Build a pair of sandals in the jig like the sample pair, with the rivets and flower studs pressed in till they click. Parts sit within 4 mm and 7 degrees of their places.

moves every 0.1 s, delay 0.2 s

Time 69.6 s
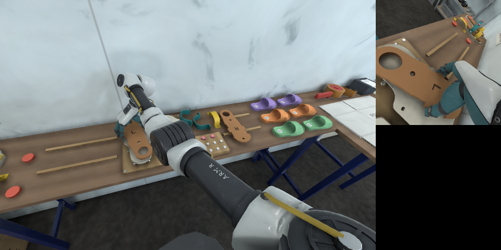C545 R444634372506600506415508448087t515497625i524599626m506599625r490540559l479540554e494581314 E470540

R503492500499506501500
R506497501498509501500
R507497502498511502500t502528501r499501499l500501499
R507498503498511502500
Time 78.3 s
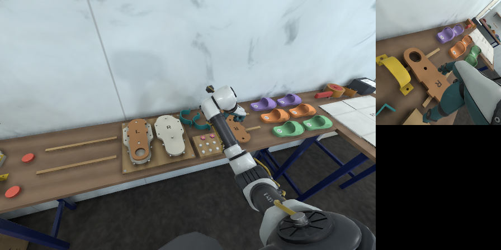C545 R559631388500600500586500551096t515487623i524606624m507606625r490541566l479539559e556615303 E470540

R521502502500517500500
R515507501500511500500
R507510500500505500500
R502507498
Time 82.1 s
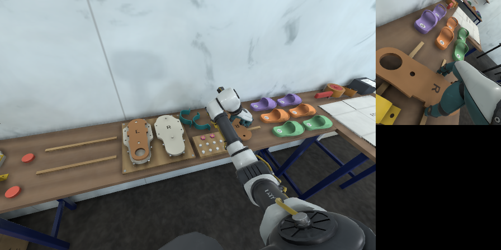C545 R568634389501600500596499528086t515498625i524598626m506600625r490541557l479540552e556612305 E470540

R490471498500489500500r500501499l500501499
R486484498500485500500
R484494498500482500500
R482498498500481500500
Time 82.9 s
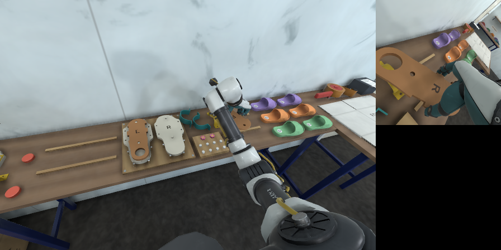C545 R556622388501600501574499567086t515498625i524598626m506600625r490543556l478542551e558613304 E470540

R482499498500480500500
R482498498501481500500
R481498498500481500500
R482498497500481500500
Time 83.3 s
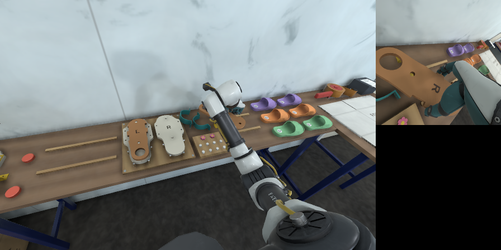C545 R549623388500600501553499585086t515498625i524598626m506600625r490543556l478542551e560615301 E470540

R481498498500480501500
R482498498500481501500
R482499498500481500500
R482499498501481500500
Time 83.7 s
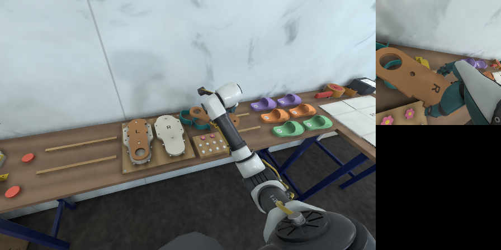C545 R541623388500600500528500596086t515498625i524598626m506600625r490543556l478542551e562615300 E470540

R482499498501481500500
R482498498500481500500
R482498498500481501500
R481498498500481501500
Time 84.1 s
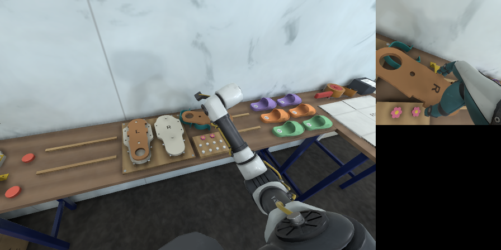C545 R535623387500600501504499600086t515498625i524598626m506600625r490543556l478542551e563615299 E470540

R482498498500481500500
R481498498500481500500
R482498498500481501500
R482499498500481501500
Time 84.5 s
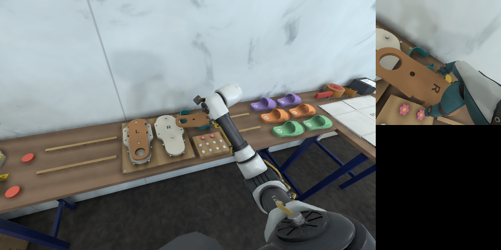C545 R527623387500600501476500597086t515498625i524598626m506600625r490543556l478542551e562615300 E470540

R482499498501481500500
R482498498501481500500
R482498498500481500500
R482498498500481500500
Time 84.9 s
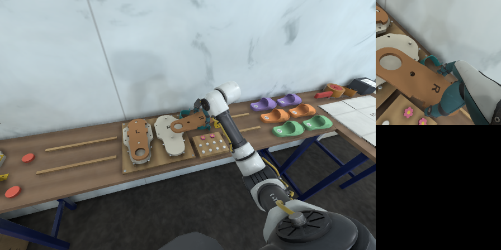C545 R520623387500600501450499587086t515498625i524598626m506600625r490543556l478542551e560614302 E470540

R482498497500481501500
R481498497500481501500
R482498498500481500500
R482499498500481500500
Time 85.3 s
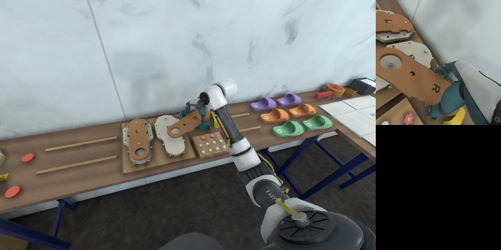C545 R511624386499600500426499567086t515498625i524598626m506600625r490543556l478542551e556613305 E470540

R482498498500481500500
R481498498500481500500
R482498498500481500500
R482499497500481500500
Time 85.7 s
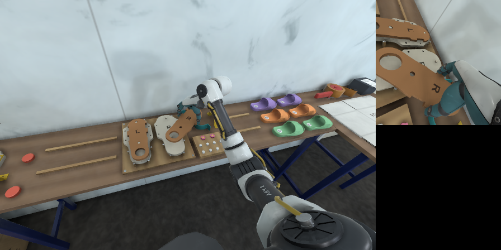C545 R504624386499600500410499544086t515498625i524598626m506600625r490543556l478542551e549611309 E470540

R482498498500481500500
R482498498500481500500
R482498498500481501500
R482499498500481500500
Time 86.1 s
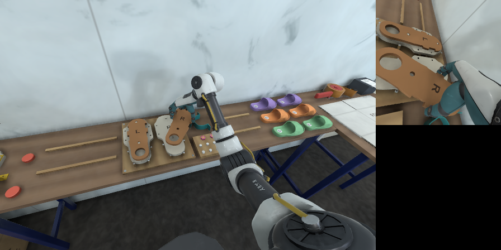C545 R497624386499600500402499517086t515498625i524598626m506600625r490543556l478542551e541607313 E470540

R482498498501481500500
R482498498501481500500
R483499497500482500500
R484502497500483500500t500527500
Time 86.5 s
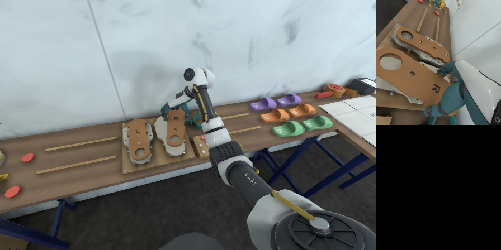C545 R490624385499600500400499493086t515498625i524598626m506600625r490543556l478542551e532601317 E470540

R487507498500486500500
R492512498500491500500
R496514498
R499510498
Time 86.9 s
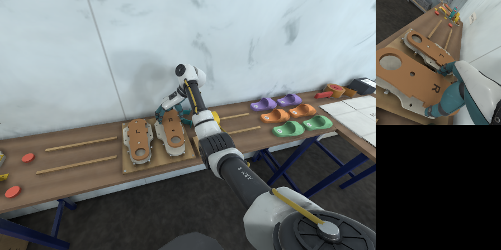C545 R485629385499600499404499473086t515498624i524598626m506600625r490543556l478542551e525596320 E470540

R500502499
hold
hold
hold
R497501497500499499500t500525501i499487502
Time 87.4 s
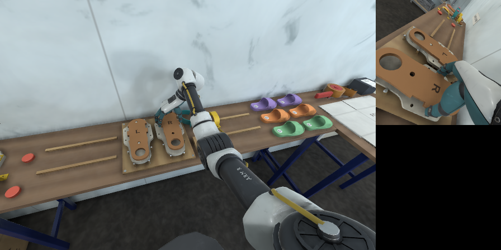C545 R485631385499600499404499473086t515498624i524598626m506600625r490543556l478542551e524596319 E470540

R495503495499497498500t500521501i499488502m500488501
R495503496t500519501i500490501m500489500
R498502498t501518501i500491501m500491500
R500503499t501517501i500492501
R500504498t501516501m500492500
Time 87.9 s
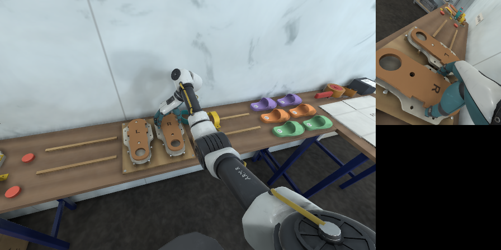C545 R484633384501600498404500470087t514497624i524598626m506600625r490543556l478542551e522596319 E470540

R500505498t500515501
R499505498m500492501
Rt501514502i499493502
Rm500493501
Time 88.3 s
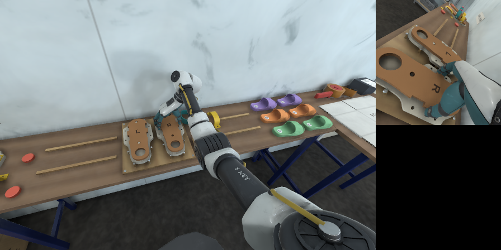C545 R483635384501600498404500470087t515497624i524598626m507600625r490543556l478542551e522596319 E470540

Ri499493501
hold
hold
Rt500507501i500497501m500496500
Rt499500500i500500501m500500501
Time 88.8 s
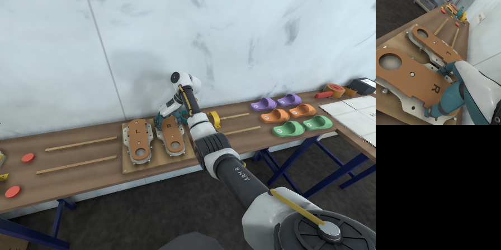C545 R483635384501600498404500470087t515497625i524598626m507600626r490543556l478542551e522596319 E470540

Rt500498500i500502500m500502500
Rt500496500i500503500m500504500
Ri500503499m500504500
Rt500498500
Ri500500501
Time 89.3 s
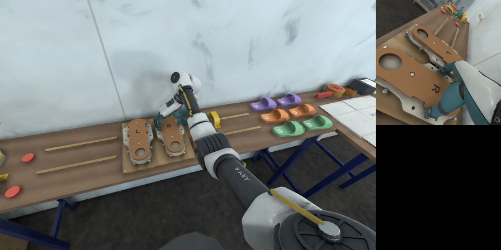C545 R483635384501600498404500471094t515493624i524601626m507603626r490543556l478542551e522596319 E470540

hold
hold
hold
R499491499500501500500t500499500i500501500m500501500
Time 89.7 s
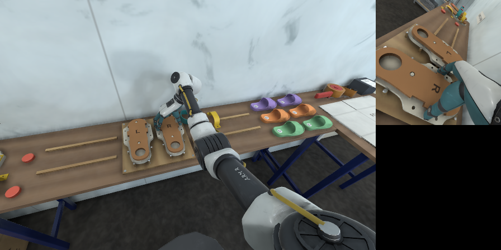C545 R483635384501600498404500471096t515492624i524601626m507605626r490543556l478542551e522596319 E470540

R499484499500504500500
R497483500500509500500t500498499i500502499m500499499r500499502l500499501
R495489500500514500500i500502499r500497503l501497503
R493492500500517500500i500503499r500498506l501498505
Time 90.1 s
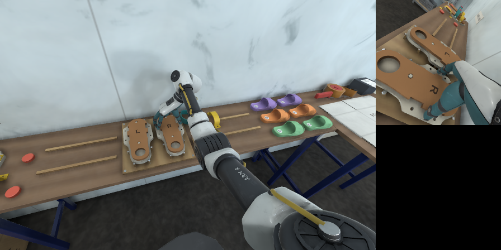C545 R483632384500600498403500474096t515491624i524601626m507606626r490543556l478542551e523597318 E470540

R492491501500519500500r500499504
R492491501500519500500m500501500r500500503l500500502
R493491501501518499500r500500502l500500503
R494492500501518499500r500500502
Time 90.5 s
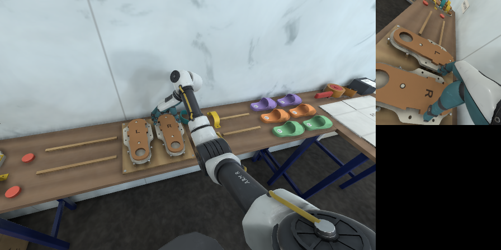C545 R480629385500600498400500499096t515489623i524604625m507604625r490540561l479539555e523602315 E470540

R494492501501516500500r500500502l500500503
R495494500500513500500r500500502
R496495500500509500500r500500502
R498497499r500500502l501500501
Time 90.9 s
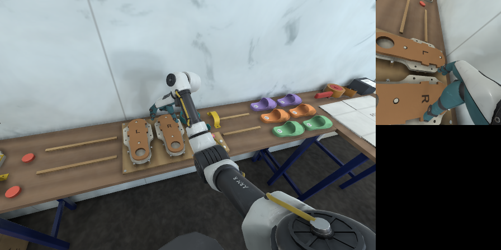C545 R478626386500600498403500525096t515489623i524604625m507605625r490540564l478539559e522605313 E470540

hold
hold
B500500503
B501501511
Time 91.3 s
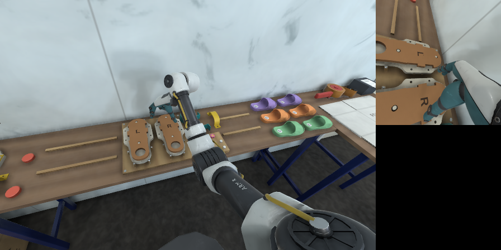C545 R477626386500600498404501529096t515489623i524604625m507605625r490540566l479539560e521606312 E470540

B502503522
B503504534
B504505544
B504506554
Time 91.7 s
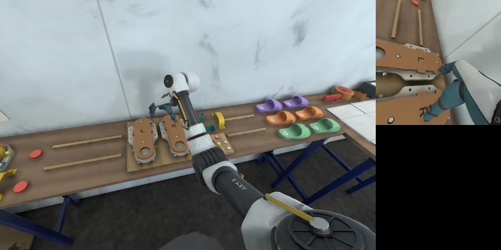C545 R477626386500600498404500529096t515489623i524604625m507605625r490540566l479539560e523606312 E470540

B505507562
B505508570
B506509574
B506509578
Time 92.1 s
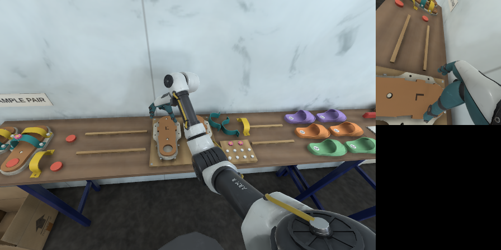C545 R477626386500600498404501528096t515489623i524604625m507605625r490540566l479539560e524605311 E470540

B506509579
B506509577
B506509576
B506509572
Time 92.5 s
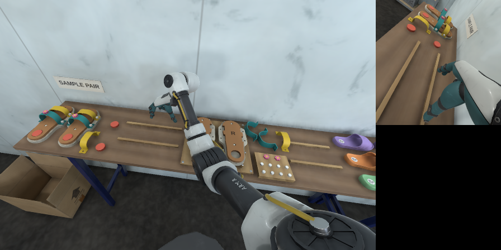C545 R477626386500600498404501528096t515489623i524604625m507605625r490540566l479539560e521606312 E470540

B505508567
B505507559
B504506550
B503505539
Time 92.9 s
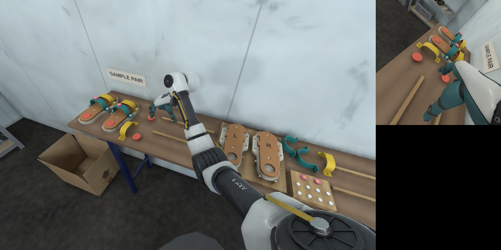C545 R477626386500600498404501528096t515489623i524604625m507605625r490540566l479539560e522606312 E470540

B502503529
B501502517
hold
hold
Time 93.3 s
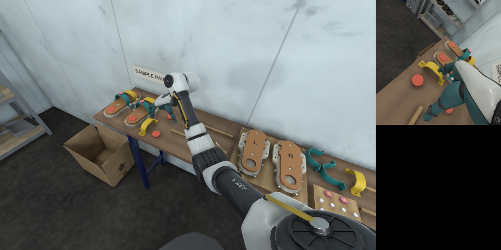C545 R477626386500600498404501528096t515489623i524604625m507605625r490540566l479539560e522606312 E470540

R499491499500501500500 B500500500
R498486499500504500500
R495488500500509500500
R493496500500515500500
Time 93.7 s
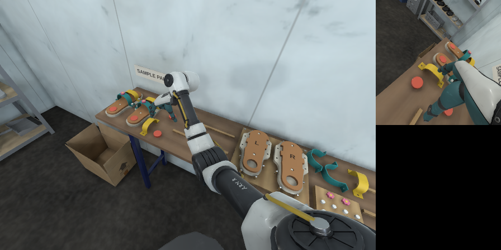C545 R477622387500600498405501532096t515489623i524604625m507605625r490540566l479539560e521605312 E470540

R492500500501518500500
R492501501501519499500
R492501501500519499500
R492501501500518500500
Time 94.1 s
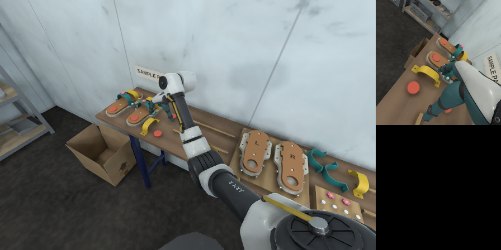C545 R474623387500600499415501552096t515489623i524604625m507605625r490540566l479539560e517608309 E470540

R492501500501518500500
R492501500501518500500
R492501501501519500500
R492501501500519499500
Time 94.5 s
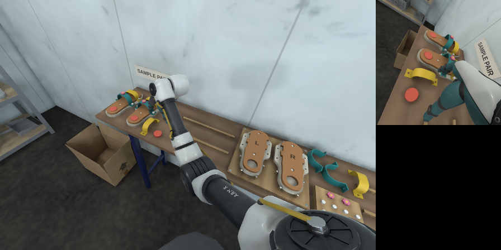C545 R471624388499600499434500575096t515489623i524604625m507605625r490540566l479539560e511610304 E470540

R492501501500519499500
R492500501501518500500
R492501501501518500500
R492501501500519499500
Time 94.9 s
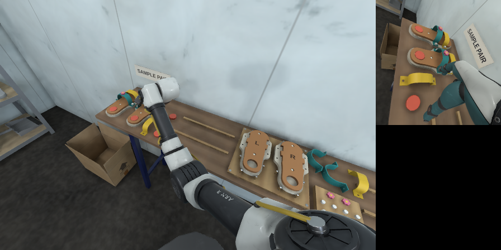C545 R468625389499600499456500590096t515489623i524604625m507605625r490540566l479539560e505609301 E470540

R492501500500519499500
R492501500501518500500
R492501501501518500500
R492501501500518500500
